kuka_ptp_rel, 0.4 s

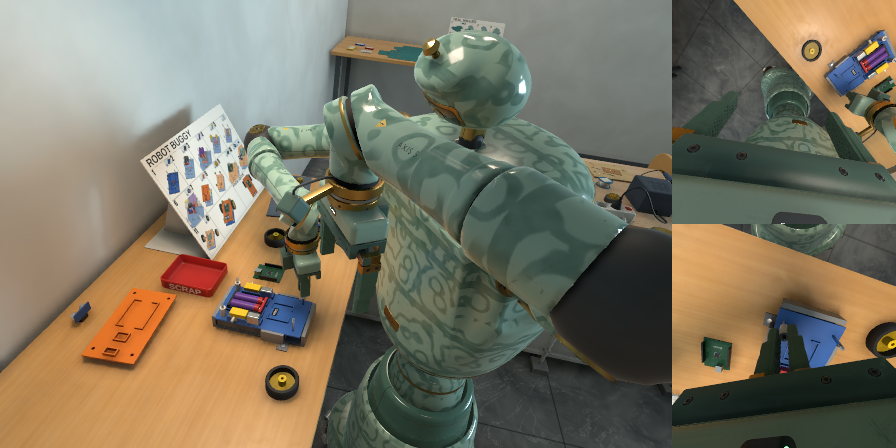R joints 81 43 -91 139 -140 110 65, 297 -141 84, -6 0 -100, 7 100 0, 11. L joints 142 33 -98 121 162 -104 117, 333 103 350, 0 0 -100, 0 -100 0, 110. Torso joints 294. Base. Camera 530 480 728, -35 -74 -57, -92 37 9

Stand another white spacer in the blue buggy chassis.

R: PTP_REL {A1 -0.76, A2 -0.32, A3 -2.29, A4 1.86, A5 -5.36, A6 -0.29, A7 2.63}
R: GRIP(0.0)
L: PTP_REL {A1 0.03, A2 0.05, A3 0.02, A4 0.07, A5 0.01, A6 0.01, A7 0.02}
